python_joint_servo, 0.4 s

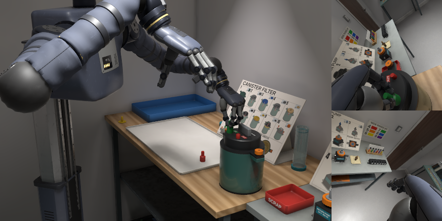R joints 75 68 -43 129 -105 99 -128, 444 -280 1362, 0 0 -100, 100 0 0, 96, tips 15 -12 123, 21 106 124, 4 106 125, -13 107 122, -28 104 102. L joints 18 58 -31 119 52 -58 10, 473 240 1091, 4 0 -100, -84 54 -4, 4, tips 16 -34 125, 23 -53 125, 5 -53 123, -10 -43 56, -22 -42 51. Torso joints 922. Base. Camera 667 -1116 1578, -29 91 -31, 95 31 -1
right.servo_j([1.306, 1.181, -0.747, 2.253, -1.840, 1.725, -2.226])
right.gripper.move(0.096)
right.move_thumb(0.015, -0.012, 0.123)
right.move_index(0.021, 0.106, 0.124)
right.move_middle(0.004, 0.106, 0.125)
right.move_ring(-0.013, 0.107, 0.122)
right.move_little(-0.028, 0.104, 0.102)
left.servo_j([0.319, 1.015, -0.536, 2.076, 0.915, -1.019, 0.167])
left.gripper.move(0.004)
left.move_thumb(0.016, -0.034, 0.125)
left.move_index(0.023, -0.053, 0.125)
left.move_middle(0.005, -0.053, 0.123)
left.move_ring(-0.010, -0.043, 0.056)
left.move_little(-0.022, -0.042, 0.051)
torso.move(0.922)
base.move(0.000, 0.000, 0.000)

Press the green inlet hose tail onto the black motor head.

right.servo_j([1.312, 1.162, -0.754, 2.238, -1.848, 1.734, -2.228])
left.servo_j([0.329, 1.002, -0.552, 2.048, 0.923, -1.032, 0.153])
left.gripper.move(0.000)
left.move_thumb(0.018, -0.053, 0.118)
left.move_index(0.022, -0.046, 0.122)
left.move_middle(0.005, -0.046, 0.121)
left.move_little(-0.021, -0.041, 0.052)
torso.move(0.921)
